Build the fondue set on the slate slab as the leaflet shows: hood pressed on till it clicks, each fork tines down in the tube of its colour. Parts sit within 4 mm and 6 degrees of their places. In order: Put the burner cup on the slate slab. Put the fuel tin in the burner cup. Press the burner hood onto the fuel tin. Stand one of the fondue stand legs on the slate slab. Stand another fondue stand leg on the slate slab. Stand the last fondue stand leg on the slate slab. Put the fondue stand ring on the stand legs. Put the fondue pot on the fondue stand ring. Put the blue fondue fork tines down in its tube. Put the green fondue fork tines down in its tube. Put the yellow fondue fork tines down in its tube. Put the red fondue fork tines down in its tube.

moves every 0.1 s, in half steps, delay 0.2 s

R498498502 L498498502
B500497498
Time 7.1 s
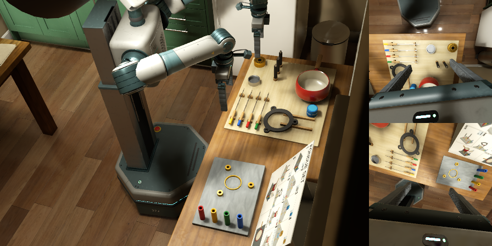C547 R498811566500600500478500402128e419746534 L539833663500600500521500598128e525778746

B501488493
B502476487
L496498494 B502463480
B502453474
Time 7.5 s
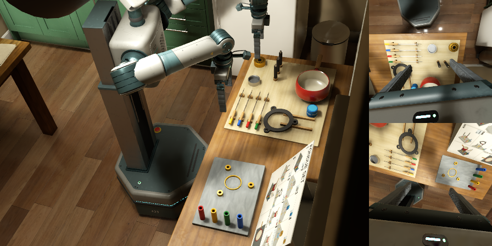C547 R496811561500600499476499403128e416746529 L539833657500600499523501597128e525778739

B502444469
B502437466
B502433464
B503432462
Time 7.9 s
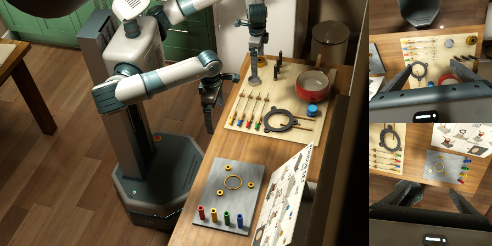C547 R481811530500600500468500405128e399746506 L532833622500600500531500595128e526778706

B503433462
B502436464
B502441467
B502449471
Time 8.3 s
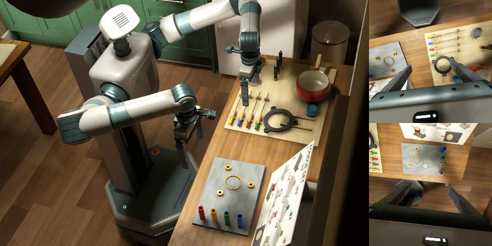C547 R459812493500600500458500409128e375746479 L520833580500600501541500591128e523778665

B502458477
B501469483
B501481489
hold
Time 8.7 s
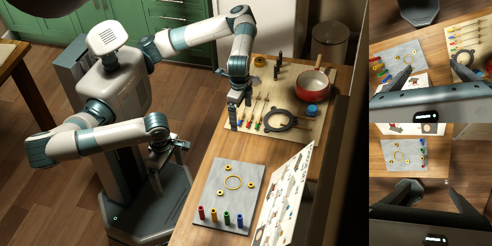C547 R443811471500600500452500412128e358745464 L509833554500600501548499588128e518778638

hold
hold
hold
hold
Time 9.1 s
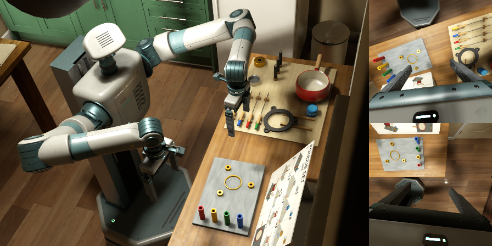C547 R442811471500600500451500413128e356745462 L508833552500600500548500588128e518778635

hold
R498498502
hold
hold
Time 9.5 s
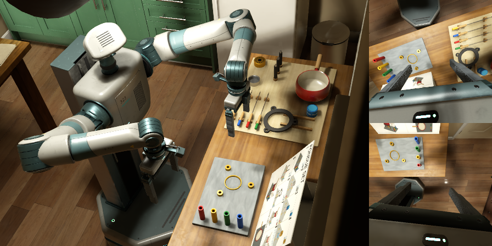C547 R441811469500600500451500413128e356746462 L508833551500600500548500588128e518778635

hold
hold
hold
L504502526500494500500
L510506554500488500500
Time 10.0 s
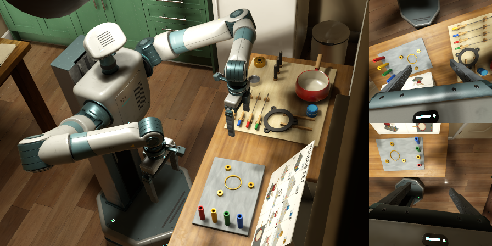C547 R441811470500600500451500413128e356746462 L508833551500600500548500588128e518778635

L519514588500480500500
L525522614500472500460
L527532630500464500460e509522628
L527538638500458500464
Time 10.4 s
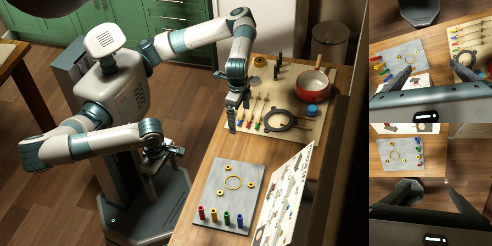C547 R441811470500600500451500413128e356746462 L510835559500600500542500591128e519779645

L527540640500454500500
L527542638500452500500
L527542636500450500500
L527544632500450502500e477534628
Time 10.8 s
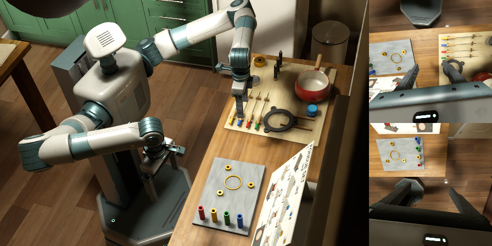C547 R441811470500600500451500413128e356746462 L514841580500600500521500598080e519784667

L525542628500450502500
L525542624502450500500
L523544622502450500500
L523544620502450500500
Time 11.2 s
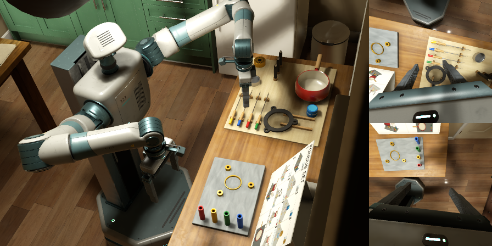C547 R441811470500600500451500413128e356746462 L519848600500600499494501600080e515789688

L523546620500450500500
L525546620500450500500
L525548622500450500500e443540599
L525550624502450500500
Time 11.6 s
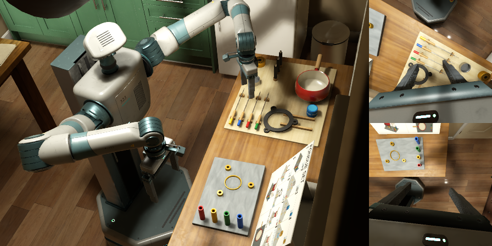C547 R441811470500600500451500413128e356746462 L522855619500600500468500595080e508797705

L525554628502450500500
L525558628502450500500
L525564630500452500500
L525566628500456498500
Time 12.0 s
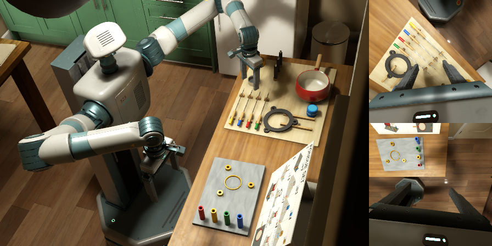C547 R441811470500600500451500413128e356746462 L527863638500600500443500582080e498803721

L523568618500460498500
L519566602502466498500
L513560574502476500500
L510550550502484500500
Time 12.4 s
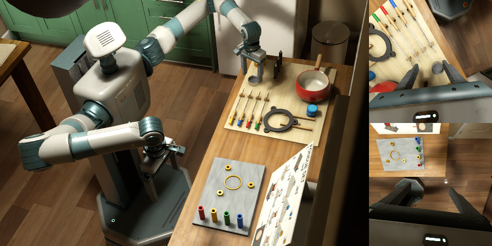C547 R441811470500600500451500413128e356746462 L531874658500600499425501567080e486810732

L504534526
hold
L498506504500498498500
hold
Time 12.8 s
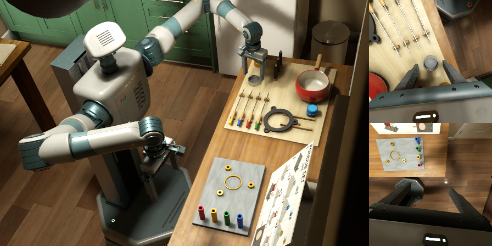C547 R441811470500600500451500413128e356746462 L533882666500600500420500560080e483812735

hold
hold
hold
hold
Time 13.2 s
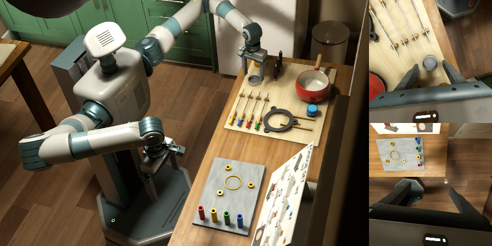C547 R441811470500600500451500413128e356746462 L532882666500600500419500559080e482812735

L498496498
L496494498
hold
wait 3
L498510500
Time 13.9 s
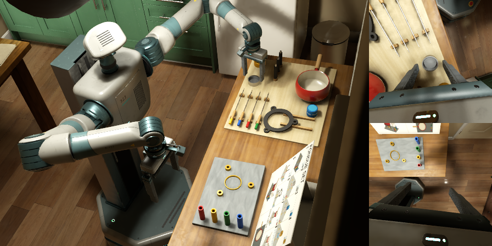C547 R441811470500600500451500413128e356746462 L532882666500600500419500559080e482812735

L500522500
L500532500
L500532500
L498528500
L498520500
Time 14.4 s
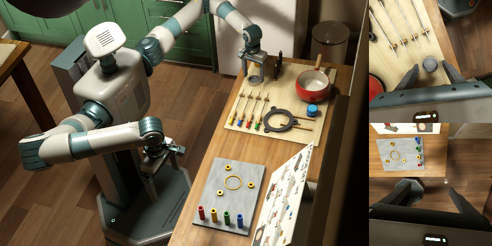C547 R441811470500600500451500413128e356746462 L533886666500600500419500559080e483813735

hold
hold
hold
L498500500500500500460
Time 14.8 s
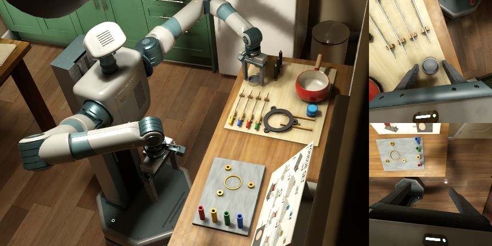C547 R441811470500600500451500413128e356746462 L533889666500600500419500559080e483813735

L498500500500500500460
L498498500500500500460
L498498500500500500490
L498498500500500500490
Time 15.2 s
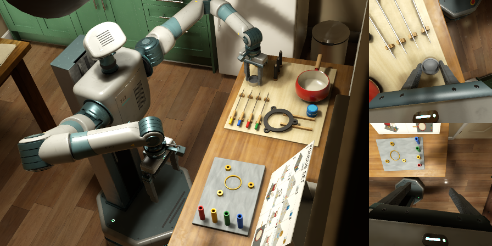C547 R441811470500600500451500413128e356746462 L533889666500600500419500559057e483813735

L498498500500500500490
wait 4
L496474494
L494450486500498500500
L486428456
L479420424500496500500e544472460
L471428392500496500500e567464439
L467438374500494500500
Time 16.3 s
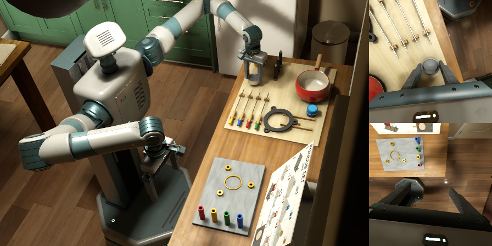C547 R441811470500600500451500413128e356746462 L532882663500600499419500558057e485812733

L463454364500494500500
L461462360500492500500
L459472356500492502500
L461478354500492500500e583460383
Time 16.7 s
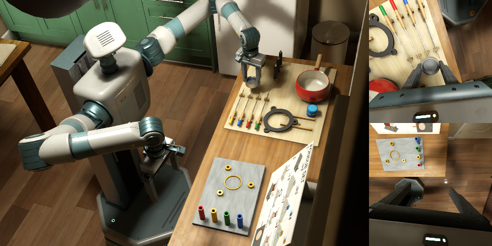C547 R441811470500600500451500413128e356746462 L527873644500600500417500556057e498806721

L459484354498492500500
L461486354498492500500
L459490354498492500500
L459492354498492500500e559474355
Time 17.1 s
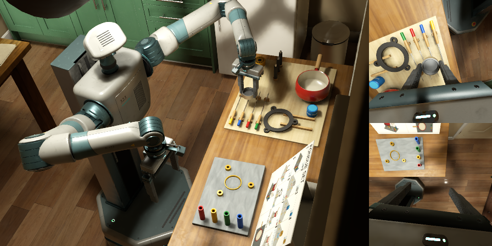C547 R441811470500600500451500413128e356746462 L522870621500600501415500552057e510800702

L459496354500492500500e553478350
L461498352498492500500e543476348
L461500354498492500500
L461502354498492500500
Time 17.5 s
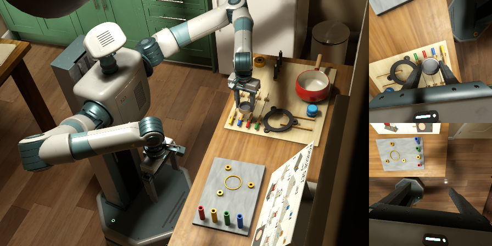C547 R441811470500600500451500413128e356746462 L516869598500600501412500548057e519796679

L461504354498492500500
L461504354498492500500
L461508354498492500500e501498344
L461510356498492500500
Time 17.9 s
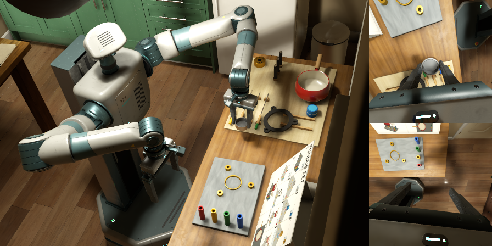C547 R441811470500600500451500413128e356746462 L510869575500600501410499544057e523794655

L461514356498492500500
L461516356
L461520358498494498500
L463524360498494498500
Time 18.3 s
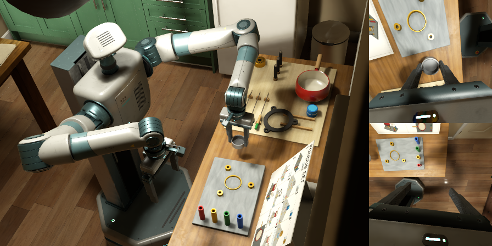C547 R441811470500600500451500413128e356746462 L505871552499600501408499540057e522795631

L465528370498494498500
L469532384
L477536414498496500500
L485536442
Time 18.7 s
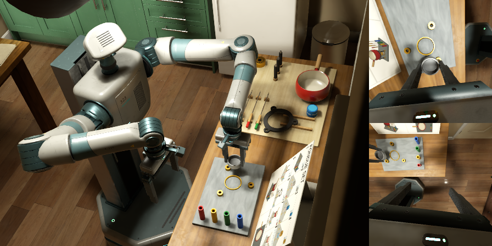C547 R441811470500600500451500413128e356746462 L499875530500600501407499537057e516798610

L492526470
hold
L498504498
hold
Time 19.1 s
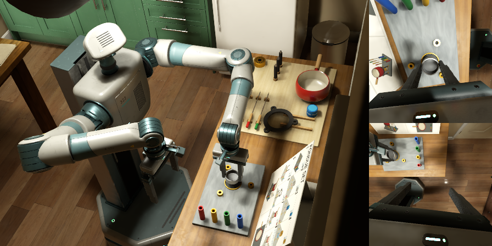C547 R441811470500600500451500413128e356746462 L496881520500600500407499536057e513802603

hold
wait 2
L500498506
hold
hold
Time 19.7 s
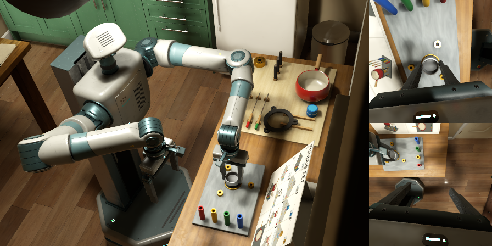C547 R441811470500600500451500413128e356746462 L496881520500600500407500536057e513802602

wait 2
L500510504
L502520504
L502526504
L502524504e498510492
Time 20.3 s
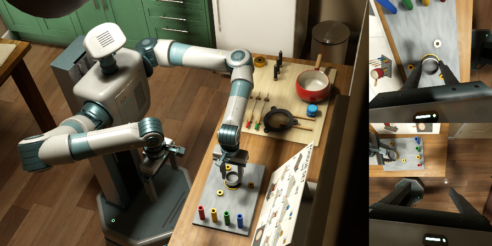C547 R441811470500600500451500413128e356746462 L497882520500600500407500536057e514803603

L500518504500500498500e498508494
L498514502e498506496
Le498506496
hold
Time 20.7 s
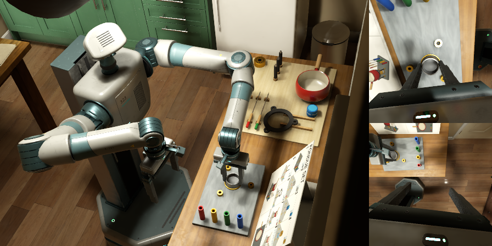C547 R441811470500600500451500413128e356746462 L497886520500600500407500536057e514804603

hold
hold
L500500502500500500523
hold
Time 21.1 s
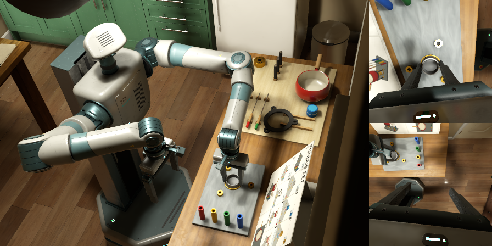C547 R441811470500600500451500413128e356746462 L497887520500600500407500536057e513804602

hold
hold
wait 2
L502472506500498500500
L508448512500494500500
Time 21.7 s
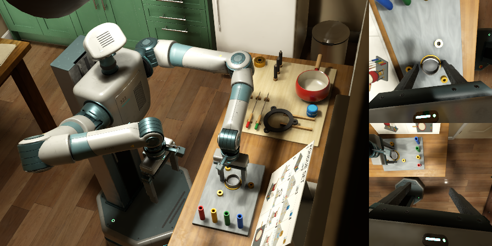C547 R441811470500600500451500413128e356746462 L497887520500600500407500536080e513805602

L530422530500488500500
L554414552500482500486
L577420575500476500500
L595434589498472500500
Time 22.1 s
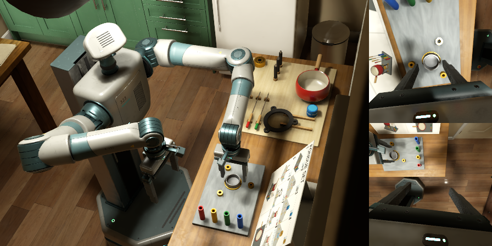C547 R441811470500600500451500413128e356746462 L500878523500600500405500531071e515799606

L605450599500470500500
L609462603500468500500
L611470605500464500500
L611478605500462500500e519492596
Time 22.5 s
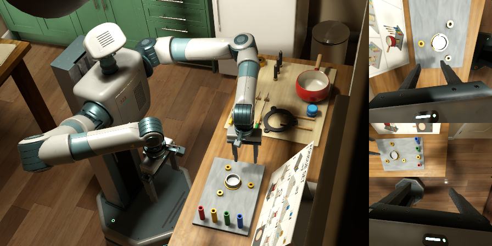C547 R441811470500600500451500413128e356746462 L516869537500600500401500516066e520795622

L611484605500462500500e515494592
L613488605500462500500e511496586
L613492605500460500500
L613494607500460500500
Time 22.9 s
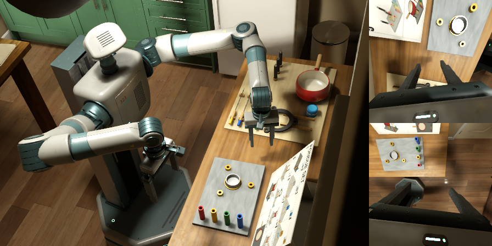C547 R441811470500600500451500413128e356746462 L533866553500600500400500496066e522794638

L613498607502460500500
L613502607502460500500
L613506607502460498500
L613508605500462498500
